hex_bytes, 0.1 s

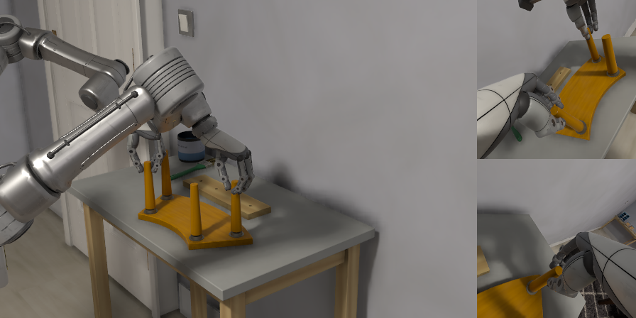R -20 597 1482, 1 100 0, 92 -1 -38, 16, tips 16 34 134, 25 67 135, 6 66 136, -11 61 131. L -252 599 1629, 0 100 0, -97 0 -23, 16, tips 16 -36 134, 26 -69 136, 6 -67 135, -11 -61 131. Base. Camera 745, -1 34 94, 100 2 0

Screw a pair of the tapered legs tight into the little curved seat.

7F080480480880A598BD67FA7E17FD7FA82E8007FF82E7FB80083B8008118027FD8098075A1BC67FA8287FD7FB7DA7FA8007D37FA8007BE800800800800
